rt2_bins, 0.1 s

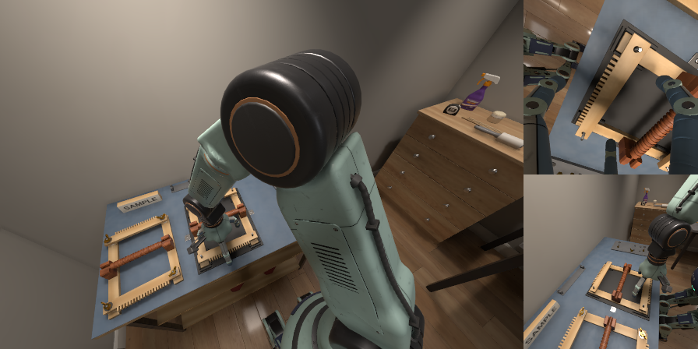R 334 192 80, -3 -2 -100, 100 -1 -3, 135, tips 0 -75 147, 65 38 147, -65 38 147. Base. Camera 44 177 710, 61 -28 -74, -42 -91 0

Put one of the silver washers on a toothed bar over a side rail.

0 127 119 128 128 128 124 40 128 130 128 125 126 128 130 126 128 128 128 128
